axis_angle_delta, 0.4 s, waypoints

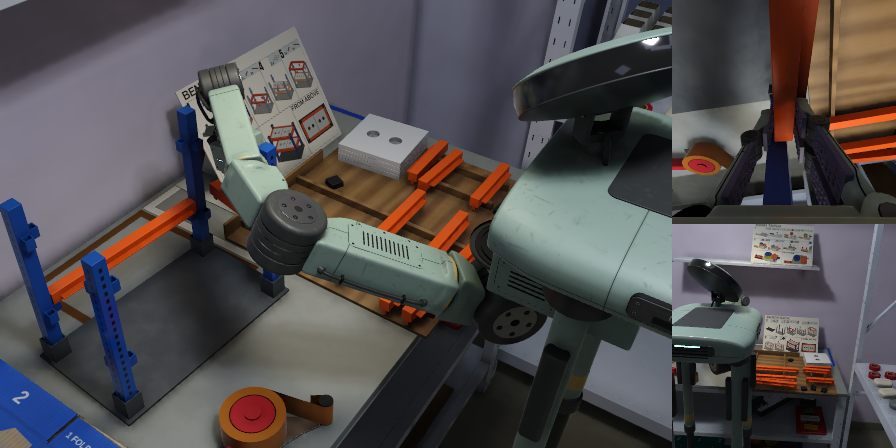R 728 -5 184, -24 1 -97, -21 -98 4, 22. Base. Camera 2 837 1043, 42 -65 -63, -83 -55 2

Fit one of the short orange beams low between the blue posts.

position: -0.2 1.1 0.0; rotation: 0.00 0.01 1.00 4.1; gripper: 1.2
base: 0.0 0.0 0.0
